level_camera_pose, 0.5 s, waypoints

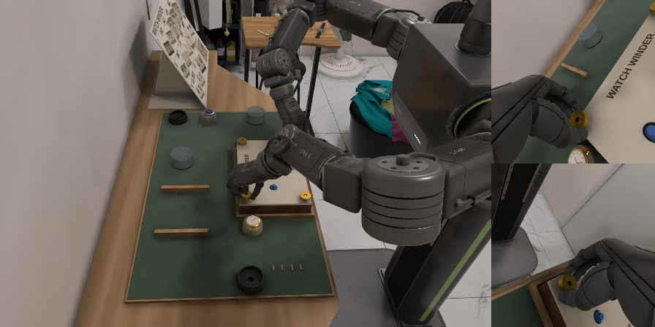R 149 642 833, 0 100 0, 54 0 -84, 19, tips 12 23 105, 20 55 105, 5 55 105, -8 36 48, -18 34 44. L 20 643 614, 0 100 0, 96 0 -30, 19, tips 12 -23 104, 20 -54 105, 5 -53 105, -8 -35 48, -18 -35 44. Base. Camera 1539, 2 67 75, 100 -3 0
R537660458500600500554500416019t500500500i500500500m500500500r500500500l500500500 L505661404500600500596500470019t500500500i500500500m500500500r500500500l500500500 B500500500

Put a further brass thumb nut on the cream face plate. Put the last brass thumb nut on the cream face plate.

R537662458500600500554500416004t500502500i500499500m500499500 L505662403500600500596500470004t500498500i500501500m500501500r500501501
